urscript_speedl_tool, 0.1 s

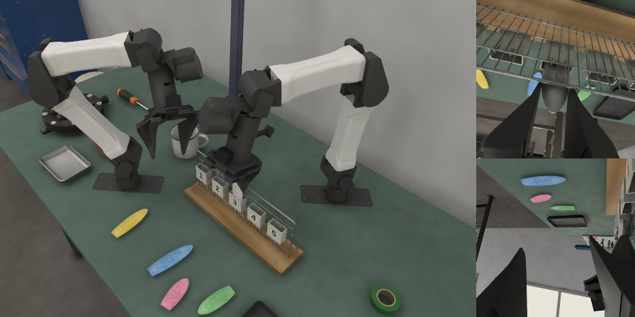R -158 577 645, 21 69 -69, 82 26 51, 75. L 12 626 592, -23 95 -21, 72 2 -70, 32. Camera 1633, 1 68 73, 100 -1 0

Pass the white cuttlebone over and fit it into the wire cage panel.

speedl(in_tool([0.000, 0.000, 0.000, 0.00, 0.00, 0.00]), a=5) # right
rq_move(0) # right
speedl(in_tool([-0.008, -0.005, 0.004, 0.02, -0.03, 0.00]), a=5) # left
rq_move(92) # left
